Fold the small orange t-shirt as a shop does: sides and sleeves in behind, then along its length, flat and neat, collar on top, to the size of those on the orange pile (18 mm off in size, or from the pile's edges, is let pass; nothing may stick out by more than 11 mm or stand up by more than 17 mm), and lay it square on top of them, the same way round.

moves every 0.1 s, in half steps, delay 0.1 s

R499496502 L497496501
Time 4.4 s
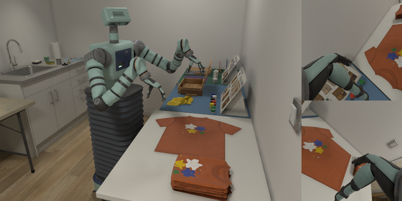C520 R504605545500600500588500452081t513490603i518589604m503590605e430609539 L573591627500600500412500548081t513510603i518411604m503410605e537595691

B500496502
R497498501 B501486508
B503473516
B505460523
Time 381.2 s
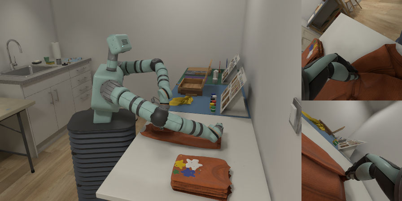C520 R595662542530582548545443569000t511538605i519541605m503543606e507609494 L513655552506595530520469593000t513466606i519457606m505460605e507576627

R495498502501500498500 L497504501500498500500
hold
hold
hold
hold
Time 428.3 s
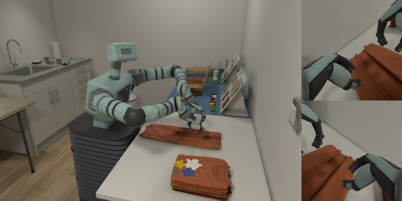C520 R559649529508597522595500468030t513518604i518561605m504561605e481599473 L568649560493597477405500531030t513482604i518440605m504439605e541593652

R559516483 L559516481503500499500
R559516483498500499500 L559516481
R559516481 L559516481501498498500
R561514482498500499500 L559514481
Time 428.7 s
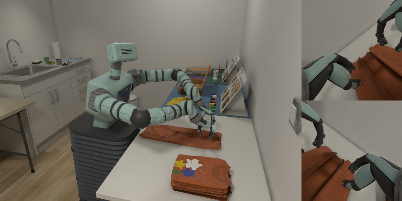C520 R573653525506597522595501469030t513518604i518561605m504561605e486603478 L582653556492597479405499531030t513482604i518440605m504439605e542597646

R559514483498498499500 L559514481501498498500
R553512485 L554514483
R546512486498500499500 L546512486501498498500
R528506493 L526506492
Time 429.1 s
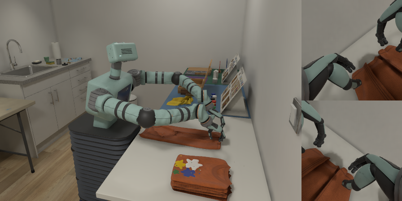C520 R586657521505598521595501470030t513518604i518561605m504561605e492606487 L595657552493598480405499530030t513482604i518440605m504439605e543602636

L505500498501500498500
R496494503499500497500
hold
hold
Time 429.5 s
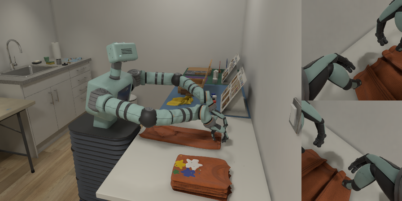C520 R588658521506598520595501470030t513518604i518561605m504561605e494607490 L597658552493598480405500530030t513482604i518440605m504439605e542603633

hold
R499504497499500502500 L504504497
R499510493 L506510496502500501500
R499514493498500504500 L506514496504500502500
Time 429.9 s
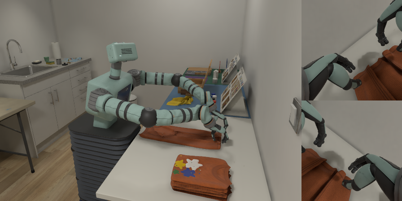C520 R588659520505598520595501470030t513518604i518561605m504561605e494608490 L598659551493598480405499530030t513482604i518440605m504439605e542604632

R498516495498500504500 L504516497504500502500
R496518498 L500518500
R496518500 L497518501
R497518501 L497518501
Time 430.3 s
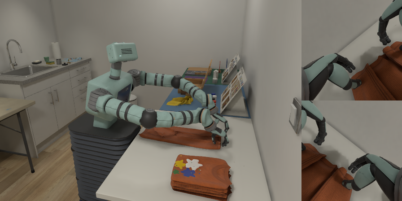C520 R589663519503598519595503470030t513518604i518561605m504561605e495610491 L599663550492598482405498530030t513482604i518440605m504439605e542606629

R497514501 L497514501
R497508501 L497506501
L497500501
hold
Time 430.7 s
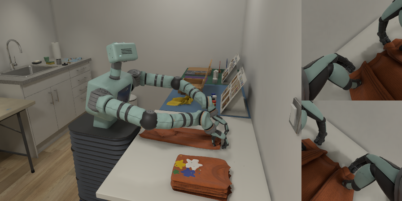C520 R589666519503598519595503470030t513518604i518561605m504561605e495612492 L599666550492598482405498530030t513482604i518440605m504439605e542608628

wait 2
R497500501 L497500501
Rt500501501 L496502500
R497500501 L496504500
R497502501 L496506500
hold
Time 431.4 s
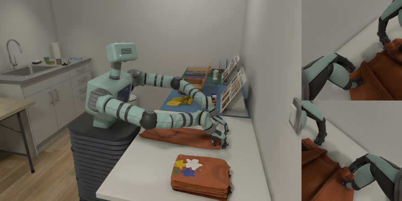C520 R589666519503598519595503470030t513518605i518561605m504561605e495612492 L599666550492598482405498530029t513481604i518440605m504439605e541609628

L498504499t499501501
R499504502 Lt499502501
Rt500499500
hold
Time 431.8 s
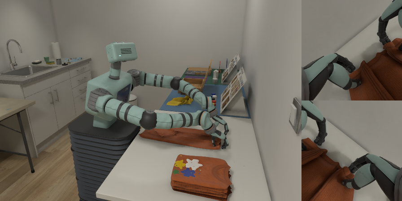C520 R588666519503598519595503470029t513519605i518561605m504561605e495612493 L599666550492598482405498530029t512481605i518440605m504439605e541609628

hold
Rt500506500i500495500m500495500 Lt500495500i500505500m500505500
R497502501
Ri500494500 Li500505500m500505500
Rt500506499i500494500m500495500 Lt500494500i500505500m500505500
Rt500507499i500494500 L500504500i500505500m500505500
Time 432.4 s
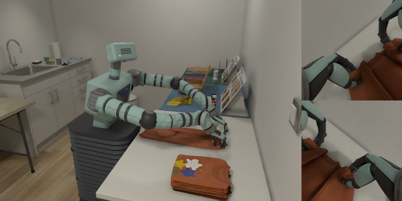C520 R588666519503598519595503470022t513522605i518556605m504556605e495612492 L599666550492598482405497530022t512479605i518445605m504444605e541609628

Ri500494499m500495500 Lt500499500i500506500m500505500
Ri500494500m500495500 Li500506500m500505500
Rt499505500i500495500m500495500 L499504502i500506500m500505500
Rt499505500i500495500m500495500 Li500506500m500505500
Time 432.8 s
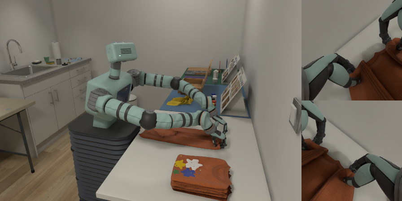C520 R588666519503598519595503470012t513526605i518549605m504551605e495612492 L599666550492598482405497530015t513478605i518451606m504450605e541609628

Rt499501500i500494500m500495500 Li500506500m500505500
R500502500i500494499m500495500 Li500507499m500505500
Ri500494498m500494499 Li500506498m500505500
Ri500495498m500494499 Lm500505500
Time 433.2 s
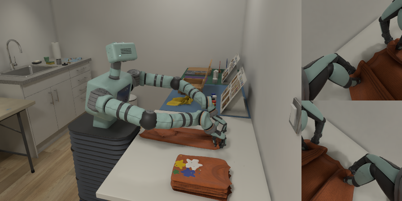C520 R588666519503598519595503470007t513526605i518544606m504546606e495612493 L599666550492598482405498530009t513478605i518457606m504455605e541609628

R497500501m500494499 Lt500492498i499502499m500501499
Rt500508498i499500500m500499499 Lt501481495i498509496m500504497
R497502501t501519494i498493497m500496497 Lt502471489i498515492m500507495
Rt503529488i498486493m500492495 Lt503470487i498518490m500508495
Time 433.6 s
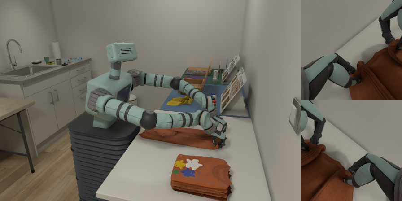C520 R588666519503598519595503470003t513525605i518540604m504541606e495612492 L599666550492598482405497530003t513475604i517460604m504460605e541609628

Rt503531486i498483491m501491495 Li499519490
R498502499m502491495 Lt503471487m501508496
Ri498482490 Li497519489
Rt503530485 L498504499t503470487i497519489m499509496
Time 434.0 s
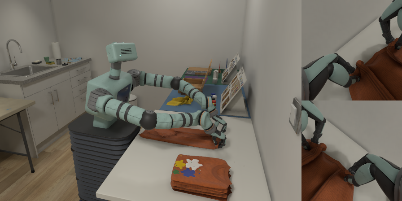C520 R588666519503598519595503470000t513529605i518540605m504541605e495612492 L599666550492598482405498530000t514474604i518461605m505461604e541609628

Rt503530485m502491495 Lm500509495
R499504502i497481490 Li497520489
Lt503469486
R498502499 Lm502509495
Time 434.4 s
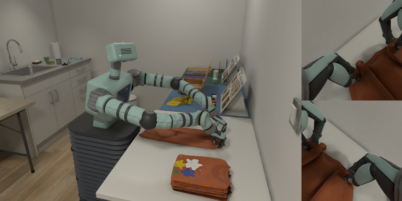C520 R588667519504598519595502470000t513529605i518540605m504540605e495612492 L599666550492598482405498530000t514473604i518460605m503462605e541609628

Rt503531485
Rm500490495 Lm502509495
hold
hold
Ri497481489 Lt503468486
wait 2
Rt503532485
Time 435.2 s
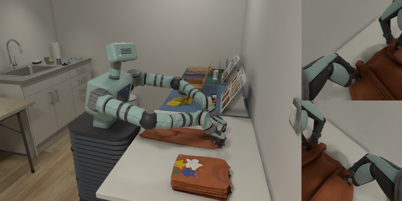C520 R588666519504598519595502470000t513529605i518540605m504539605e495612492 L599666550492598482405498530000t513473605i518460605m503462605e541609628

R497504501
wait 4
R497492501 L497494501
R497482501 L497484501
R497474501 L496474500m502510494
R492468503 L492468503
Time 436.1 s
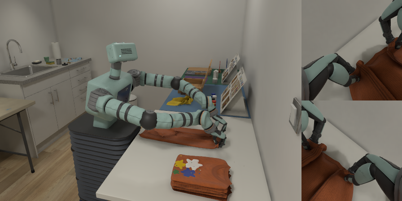C520 R588665519503598519595503470000t513530605i518541605m504539605e495612492 L599665550492598483405497530000t513473605i518460605m503462605e542608628

R489466504498500499500 L489466504
R489466504 L489468504499500497500
R489470504499500497500 L489472504
R489474506 L489474506
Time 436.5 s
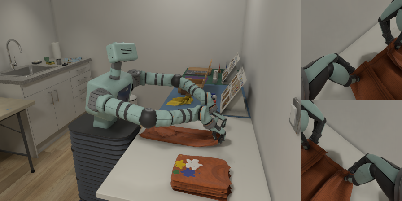C520 R587659519504598518595502470000t513530605i518541605m504539605e494608490 L598659551493598482405499530000t513473605i518460605m503462605e542605631

R488474503 L487474505
R488476503498500499500 L489476506501500498500
R491484505 L492484503
L495494502
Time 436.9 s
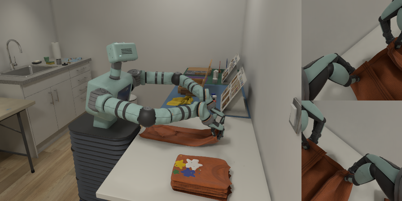C520 R585654520505598518595500470000t513530605i518541605m504539605e493605487 L596654551494598482405500530000t513473605i518460605m503462605e542602634

hold
hold
hold
L497496501
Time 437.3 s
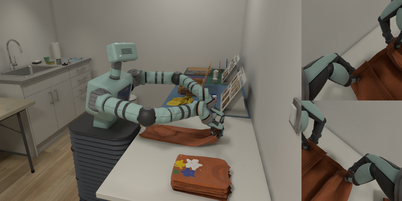C520 R585653520505598518595500470000t513530605i518541605m504539605e493605487 L595653551494598482405500530000t513473605i518460605m503462605e542601634

R496494500 L496494503
R490484502 L491482505
R484472506 L486470507498500499500
R479466508 L481464509
R478464505501502498500 L478464510
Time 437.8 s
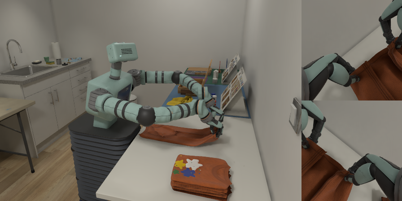C520 R584650521505598518595500470000t513530605i518541605m504539605e492603486 L594650552494598482405500530000t513473605i518460605m503462605e543599636

R477462507 L478464510
R477464507 L478462510500502500500
R476464509502500501500 L477462511
R473462510502502501500 L476464513
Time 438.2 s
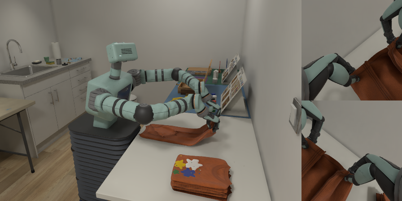C520 R579643522507598518595499469000t513530605i518541605m504539605e489599482 L590643554495598481405501531000t513473605i518460605m503462605e543595640

R471462511 L473464511
R468464512498500499500 L470462512
R468466512499500497500 L468464512499500497500
R468466512 L468466512
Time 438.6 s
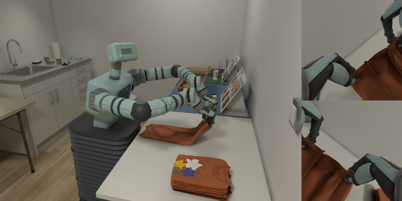C520 R573635524507598518595499468000t513530605i518541605m504539605e487595479 L584635557495598481405501531000t513473605i518460605m503462605e542590644

R468468512499500497500 L470468512499500497500
R468470512 L470470512i497521488
R471472511499500497500 L471472511499500497500e495480515
R470474512e492480494 L469474510
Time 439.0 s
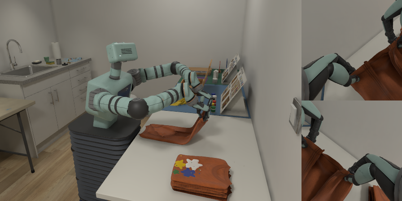C520 R566629526509598517595497468000t513530605i518541605m504539605e483591476 L578628559497598480405503531000t514473605i518460605m503462605e541586649

R471476511 L471476511
R473476510499500497500 L473476510501500498500
R483484508 L484486506
hold
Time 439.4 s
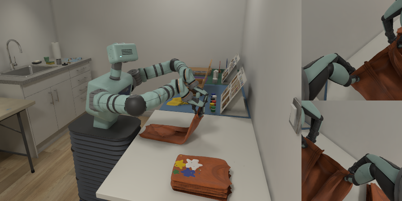C520 R561624528511598517595494468000t513530605i518541605m504539605e481586474 L572624561499598480405505531000t514473605i518460605m503462605e539581652

hold
hold
R498498499
B498500500
